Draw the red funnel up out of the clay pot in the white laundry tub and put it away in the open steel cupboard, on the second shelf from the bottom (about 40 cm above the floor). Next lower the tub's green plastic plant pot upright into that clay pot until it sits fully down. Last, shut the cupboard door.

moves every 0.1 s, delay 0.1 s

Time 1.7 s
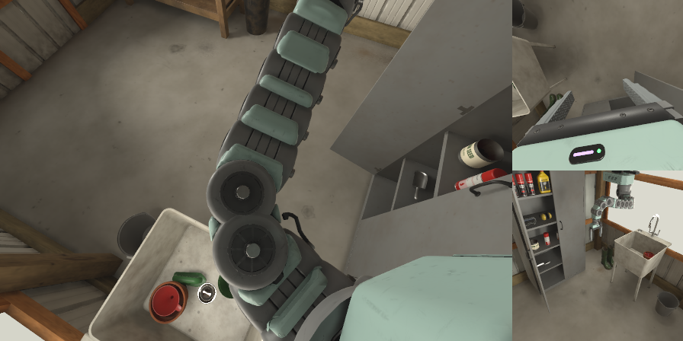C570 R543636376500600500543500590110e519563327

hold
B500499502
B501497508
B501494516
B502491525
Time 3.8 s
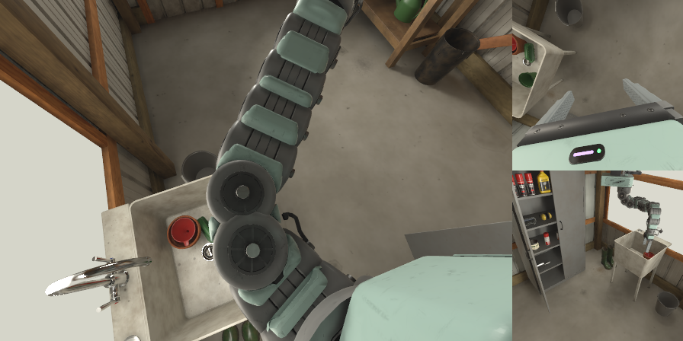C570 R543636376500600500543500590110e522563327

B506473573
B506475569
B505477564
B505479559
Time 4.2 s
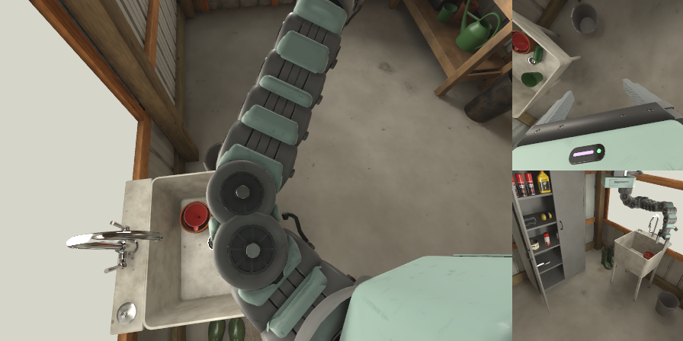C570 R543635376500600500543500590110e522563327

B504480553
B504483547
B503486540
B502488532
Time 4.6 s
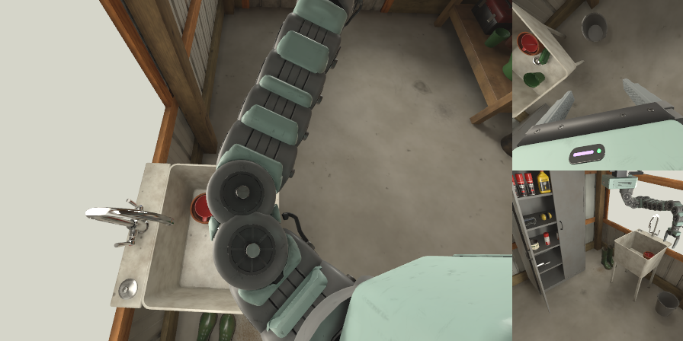C570 R543635376500600500543500590110e521563327

B502491525
B501494517
B501497509
hold
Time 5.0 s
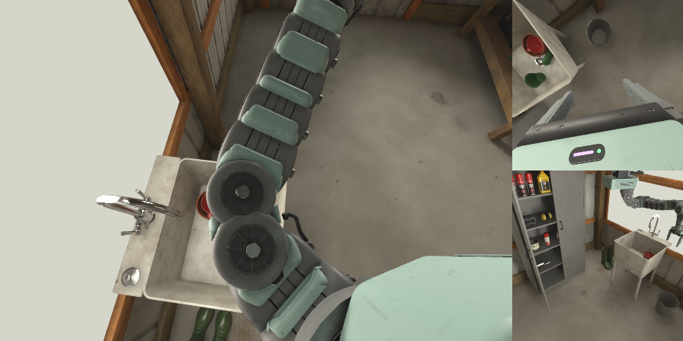C570 R543636376500600500543500590110e520563327

hold
hold
hold
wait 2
R497501501
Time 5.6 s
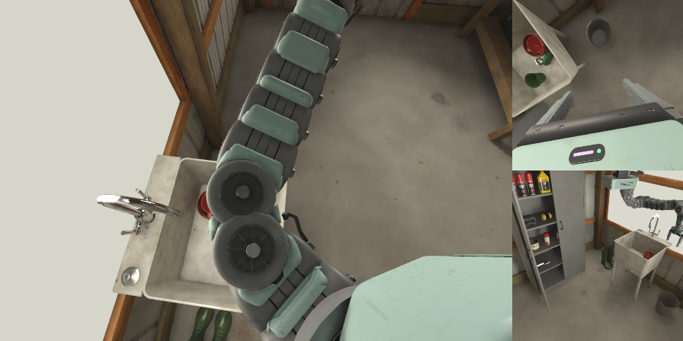C570 R543635376500600500543500590110e519563327

R493502503500500499500
R487504505500499498500
R482507507500498497500
R476509508501498496500
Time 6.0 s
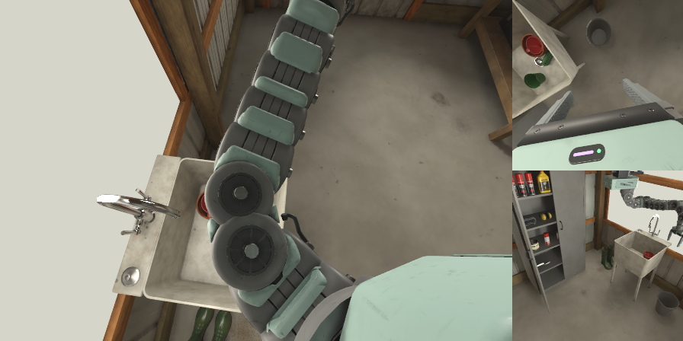C570 R539637378502600500542499591110e517563328

R469511509501498496500
R463514509501497495500
R458518508501497495500
R452523505500496495500
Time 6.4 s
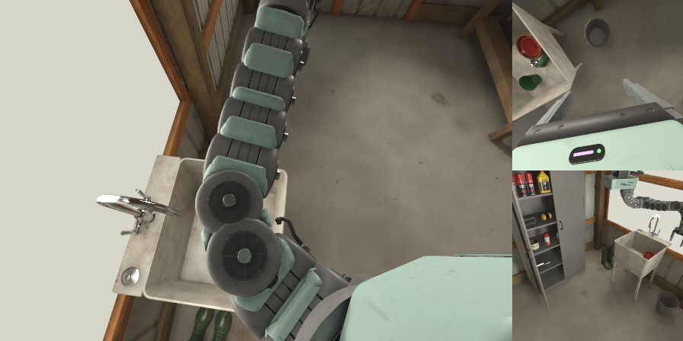C570 R526642382509600501539496592110e506568328

R447528502500495495500
R442532498501495496500
R439537492501495496500
R437542485499494496500e469562485
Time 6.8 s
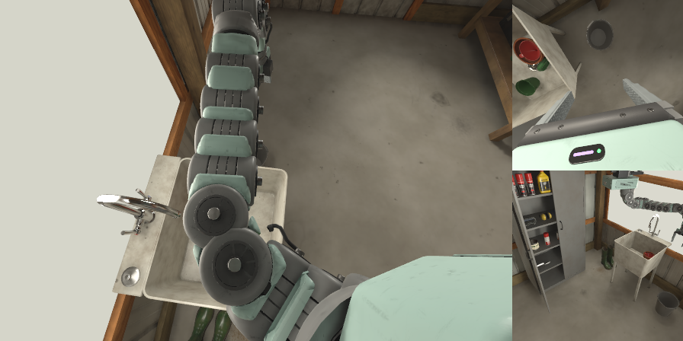C570 R502655382515599502532493594110e489576327

R436546478499494496500e472570482
R432557468498492497500e470566476
R429559462498491498500e468554472
R445545472500491500500e479542476
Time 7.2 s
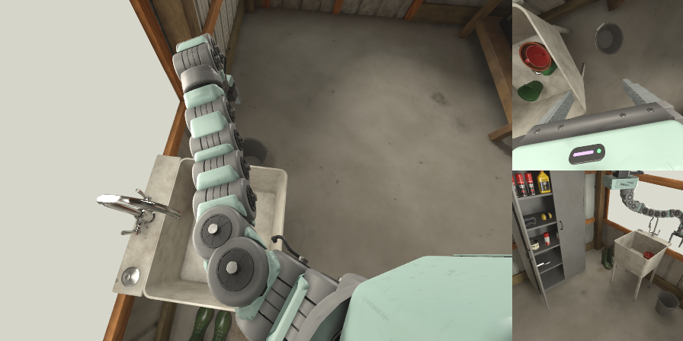C570 R475675372521598501523494597110e475599319

R452537476501491502500e487537479
R454536472501490503500
R456536467500490503500
R462536462499491503500
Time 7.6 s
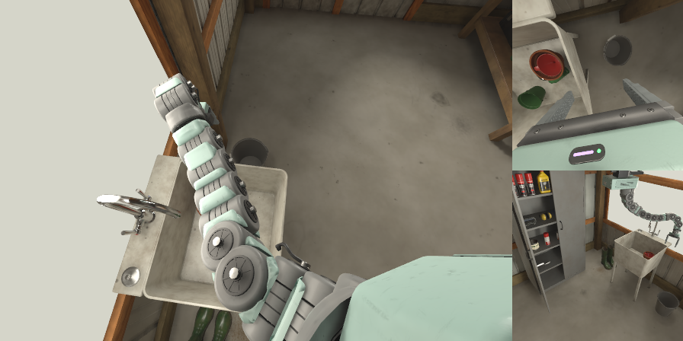C570 R454692359519598505509493599110e467615309

R465532462498492504500
R471532460497493504500
R474527462497493504500
R480524464497494503500
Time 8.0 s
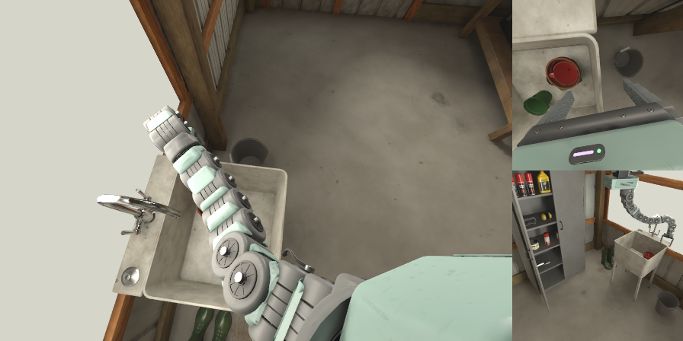C570 R440706343514599504498496600110e465629299

R484520468497495503500
R487515474497497502500
R492512480497498502500
R494508486
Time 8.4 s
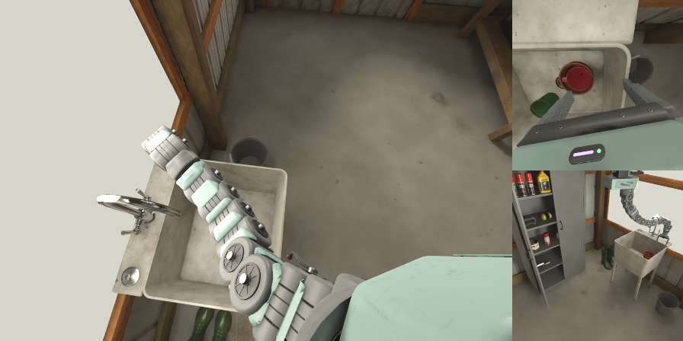C570 R434714330511599501492500600110e465637292

R498504494499499501500
hold
R500499501
hold
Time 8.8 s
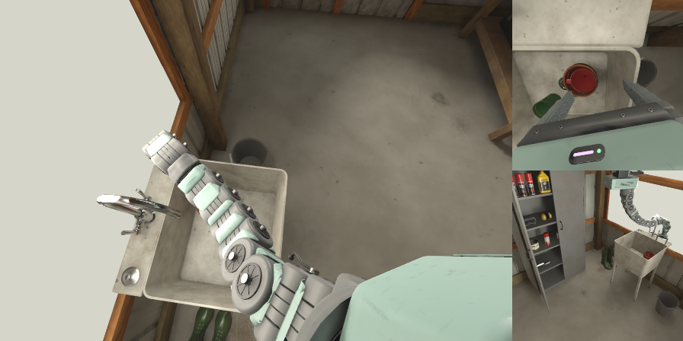C570 R432715327510600500490501600110e466639291

hold
R503515487500501501460
R506531475500503503460
R512541470499504504460
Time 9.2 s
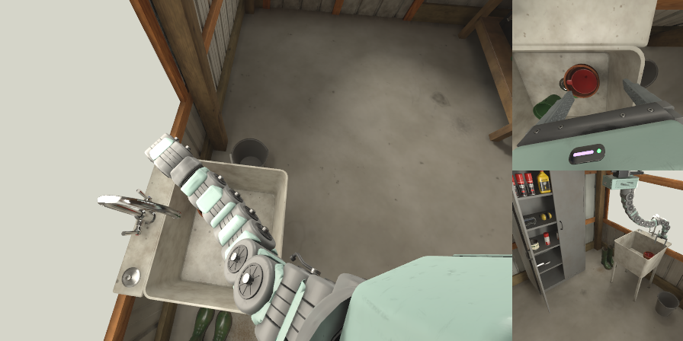C570 R433719324508600500491501600110e467641289

R513540476500504504500
R516541480500504504460
R518541483500504504464
R518540487501504503500
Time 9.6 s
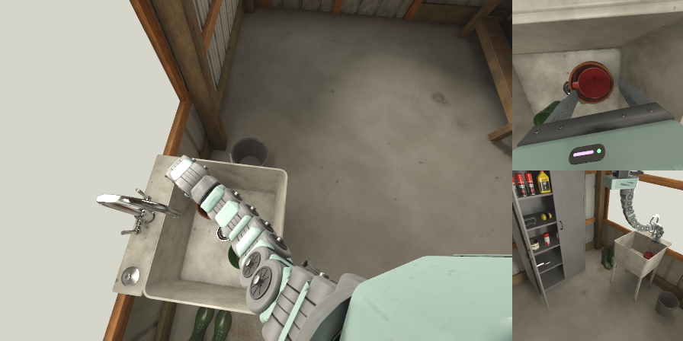C570 R439737314503600499497501600086e478654281

R516536488501504502500
R509524492501502502500
R505511496501501501500
R501503499
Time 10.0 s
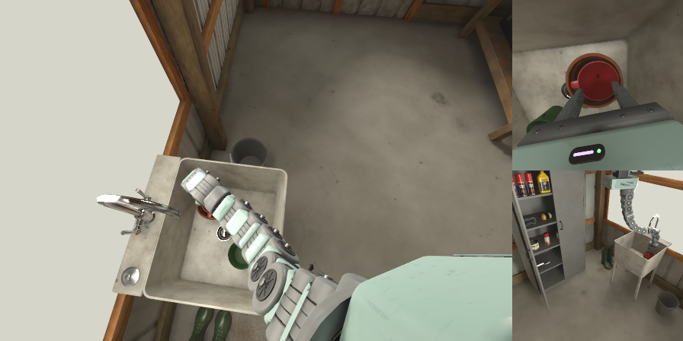C570 R445750310501600500502500600063e485662276

hold
hold
hold
R501514501
R500528501
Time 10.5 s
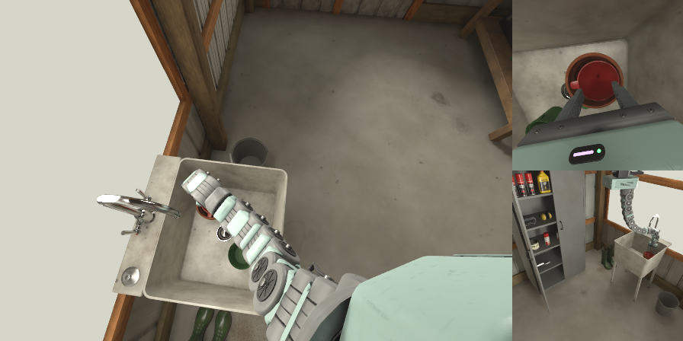C570 R445750309500600500502500600063e486663275

R500532501
R500528501500500501540
R499517502501500501540
R499507501501500501540
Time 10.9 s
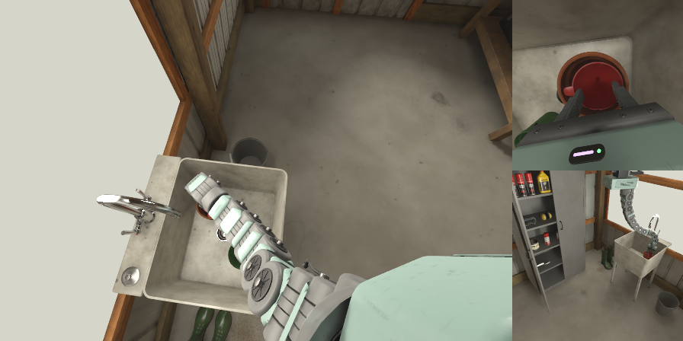C570 R445763310500600499502501600063e481665276

R501503500501500500540
R502501500500500500540
R500500500500500500533
hold
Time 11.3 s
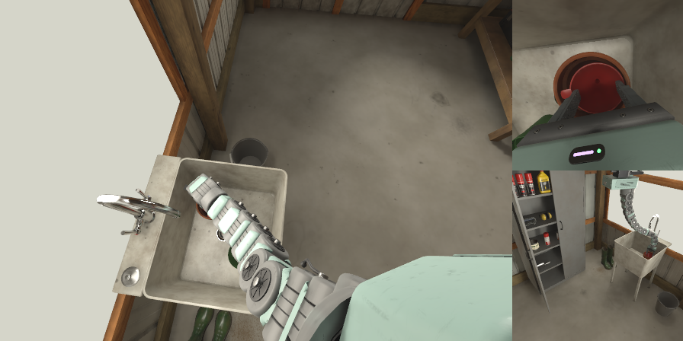C570 R445765310500600500502500600080e480665276

hold
hold
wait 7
Re500496503
hold
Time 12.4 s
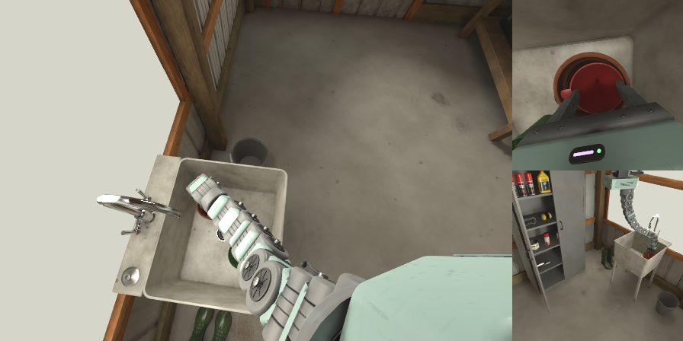C570 R445765310500600500502500600082e480665276

Re498494503
hold
Re496493501
hold
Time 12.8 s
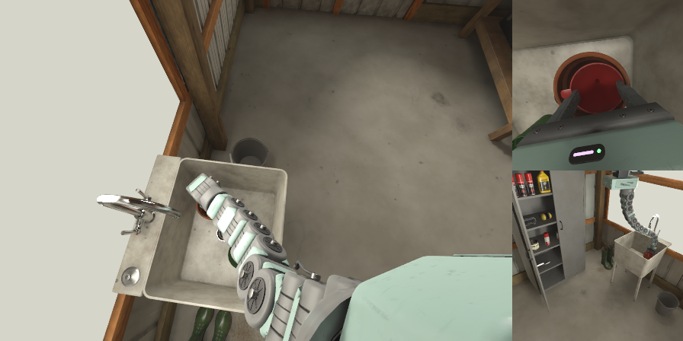C570 R445765310500600500502500600082e480663277

Re494492501
R500493501500499500500
R499480500500498500500
R501470500500497500500
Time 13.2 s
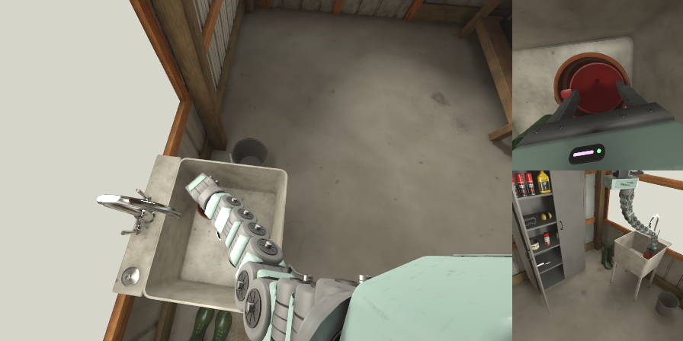C570 R445763310500600500501500600082e479660277

R499466500500496500500
R499466500e514486509
R499466500499497500500
R500467500499496500500
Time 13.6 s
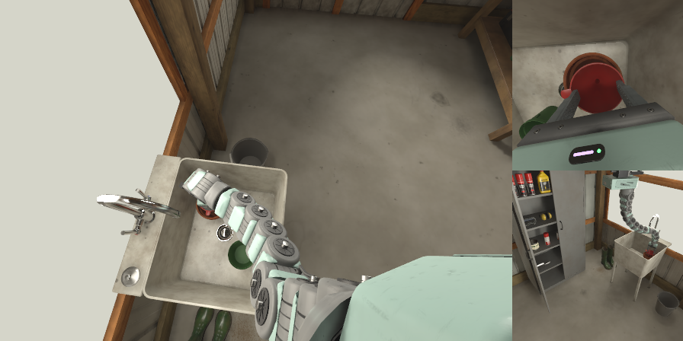C570 R445750310500600501497499600082e488657280

R501467500499497499500
R499466501500497501500
R500466499502497503500
R502471497505497507500
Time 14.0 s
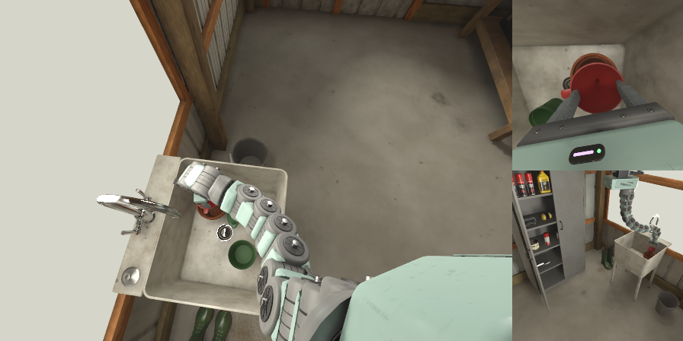C570 R445735310500600501492499600082e493650284

R504480494508498511500
R507487491510498514500
R506489488511498515500
R507489487512498515500
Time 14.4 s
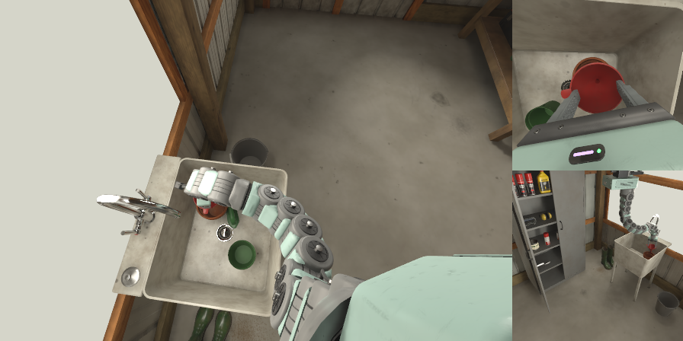C570 R446726307485598512489486598082e510648282

R507490485512498515500e548509469
R507490484512499515500e546513462
R507488484512499516500e545510461
R508486483513499516500
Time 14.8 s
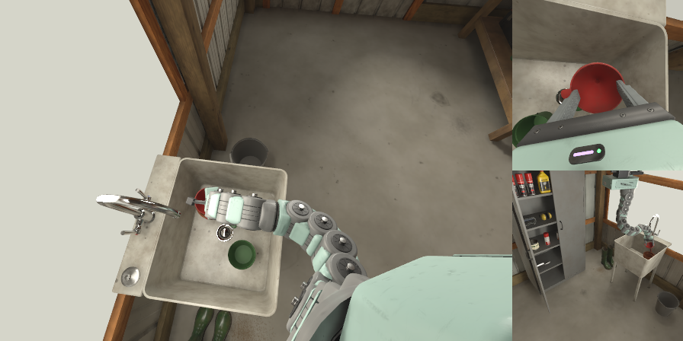C570 R450721301466589529491466594082e529651269

R510484481513499515500
R510482478513499515500
R513480478514499515500
R515476475514499515500
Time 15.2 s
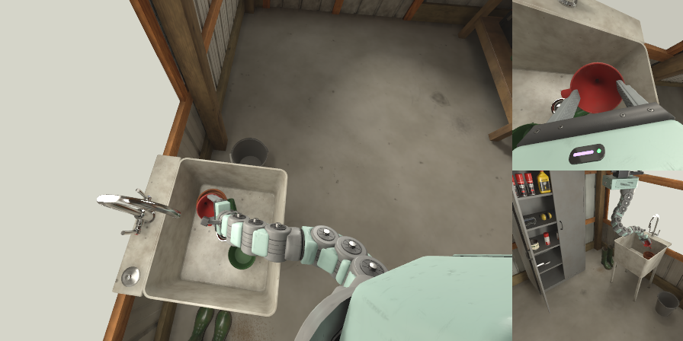C570 R454715293448573543499449586082e546654251

R518472474514500514500
R520471475514500512500
R520472478512500510500e526501438
R519473481510500509500e521497447
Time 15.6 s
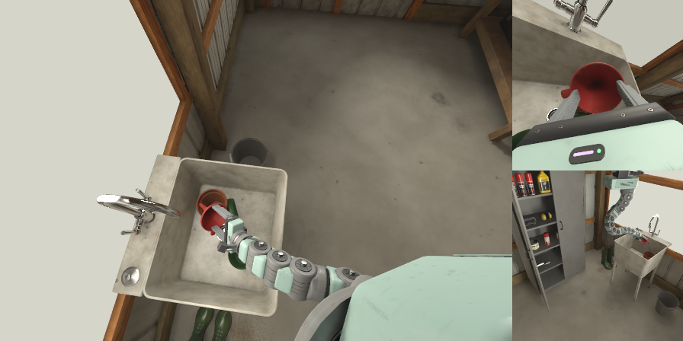C570 R461705281436553555509434574083e561658223

R518475484509500508500e518495455
R518477485508499506500e520492467
R517476486507499506500e519489473
R517478489507499505500e514487469
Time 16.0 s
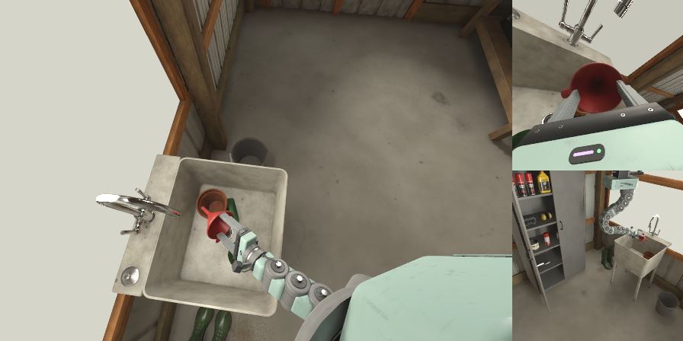C570 R468693273430539560516426566083e569655206

R511487490505500504500e504493471
R504493497e498497480
R502498500501500501500e498500490
Re499500496
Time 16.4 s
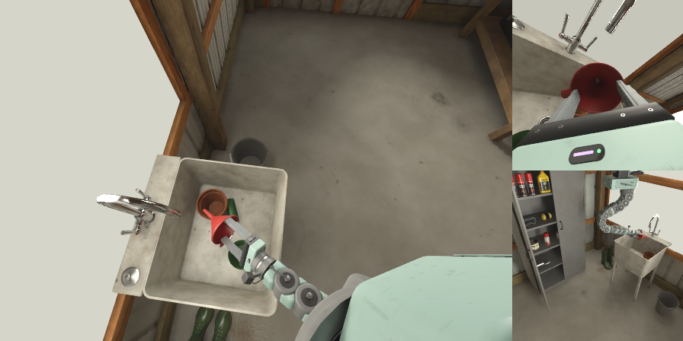C570 R473687269428531562520423561083e573652197

hold
hold
hold
hold
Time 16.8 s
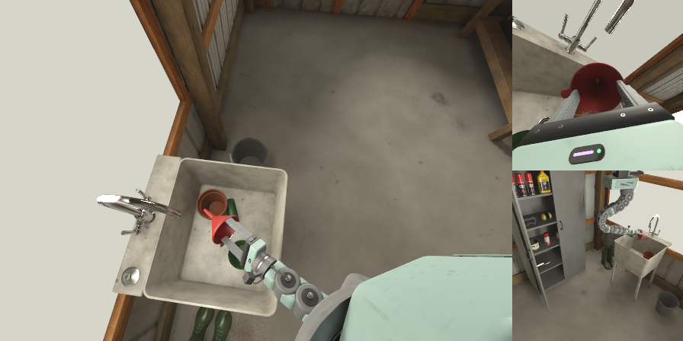C570 R473688269428530562520423561083e573652196

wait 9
B499501501
B497502506
B494503512
B491505517
B488507523
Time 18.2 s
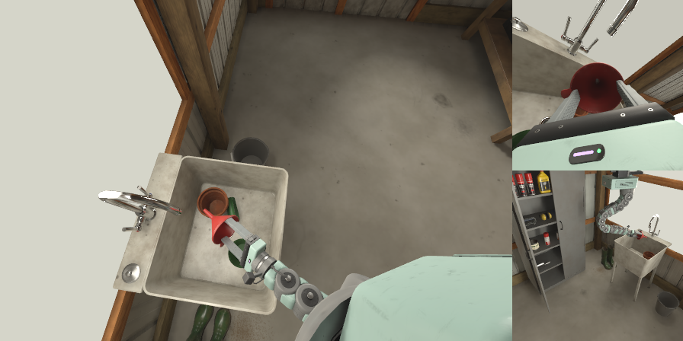C570 R473688269428530562520423561083e573652196

B485509529
B483511534
B480512539
B477513544
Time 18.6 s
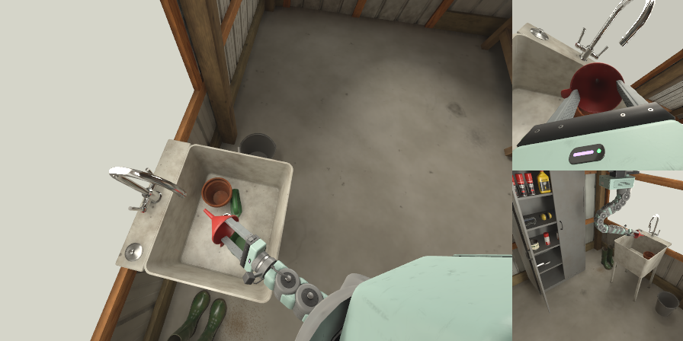C570 R473688269428530562520423561083e573652196

B474515549
B472516554
B470517558
B467518562
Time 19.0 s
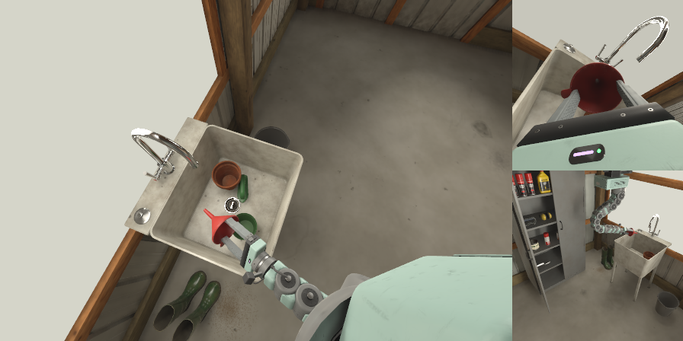C570 R473688269428530562520423561083e573652196

B465519566
B464520569
B462521572
B460521575
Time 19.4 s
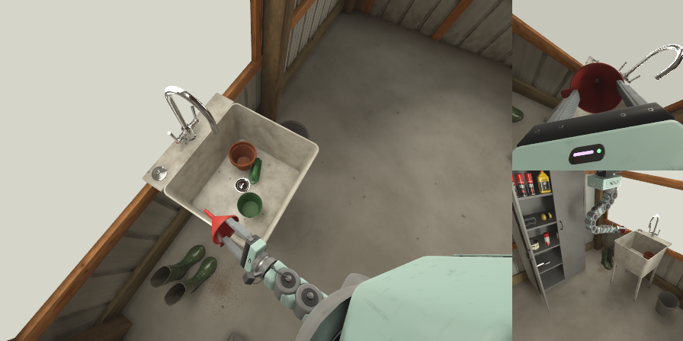C570 R473688270428530562520423561083e573652196

B459522577
B458523579
B457523581
B456523583
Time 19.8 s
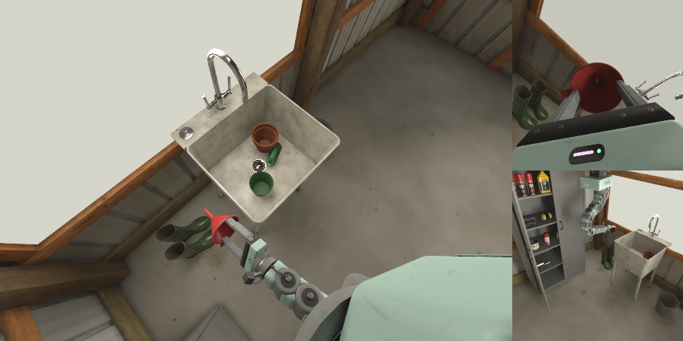C570 R473688270428530562520423561083e573652196

B456523584
B456523584
B456523584
B456524583
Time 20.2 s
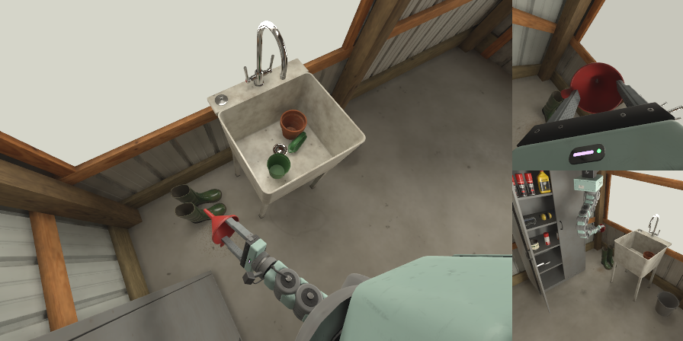C570 R473688270428530562520423561083e573652196

B456524582
B456523582
B457522581
B459522578
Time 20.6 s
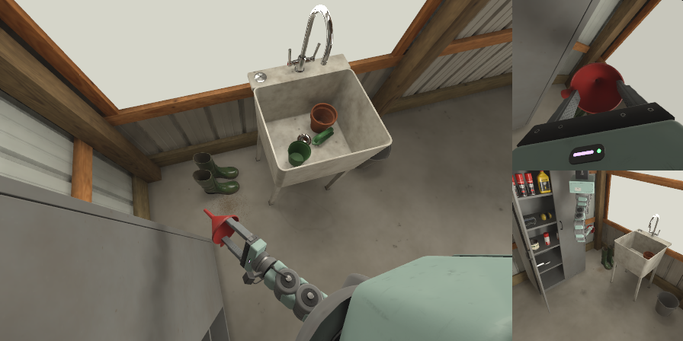C570 R473688269428530562520423561083e573652196

B460522576
B461521574
B463520571
B465519567
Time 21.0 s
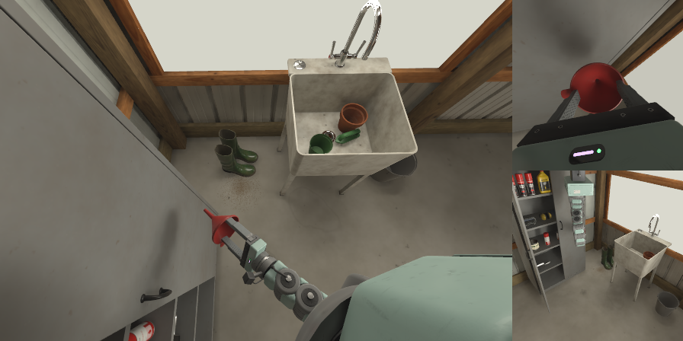C570 R473688269428530562520423561083e573652196

B467519563
B469518559
B471516556
B473515551
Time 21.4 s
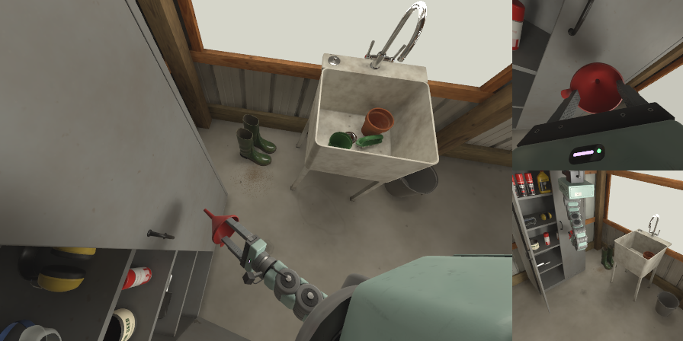C570 R473688269428530562520423561083e573652196

B476514546
B478512541
B481511536
B484510531
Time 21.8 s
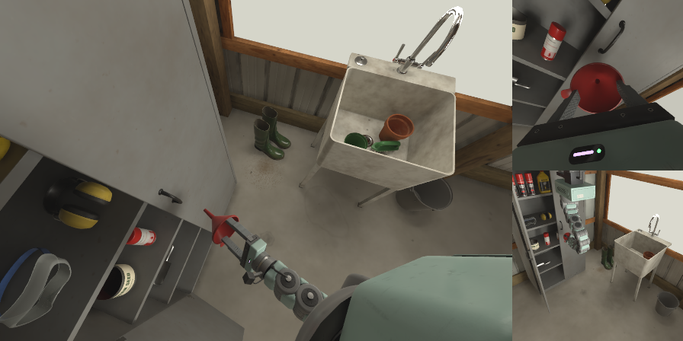C570 R473688269428530562520423561083e573652196

B487508526
B490506520
B493504514
B496503509
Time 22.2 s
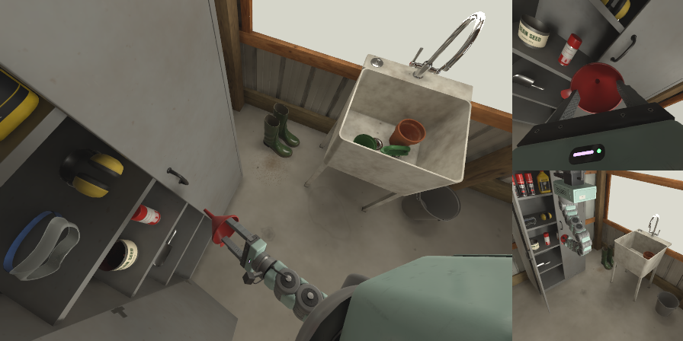C570 R473688269428530562520423561083e573652196

hold
hold
hold
hold
